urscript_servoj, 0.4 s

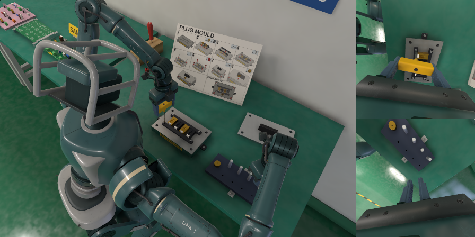R joints 130 76 -108 105 -75 109 -46, 381 -401 181, -1 0 -100, 97 -24 -1, 16. L joints 157 15 -130 122 -32 56 163, 305 54 154, 0 -2 -100, 99 15 0, 75. Torso joints 259. Base. Camera -48 -517 944, 37 49 -79, 82 -57 2
servoj([2.2706, 1.3191, -1.8793, 1.8246, -1.3083, 1.8950, -0.8054]) # right
rq_move(218) # right
servoj([2.7340, 0.2534, -2.2651, 2.1277, -0.5566, 0.9827, 2.8460]) # left
rq_move(80) # left
set_torso([0.259])
set_base([0.000, 0.000, 0.0000])

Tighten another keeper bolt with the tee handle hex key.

servoj([2.2704, 1.3185, -1.8792, 1.8230, -1.3080, 1.8954, -0.8064]) # right
servoj([2.5667, 0.3591, -2.1047, 2.1319, -0.7370, 1.0987, 2.2401]) # left
rq_move(102) # left
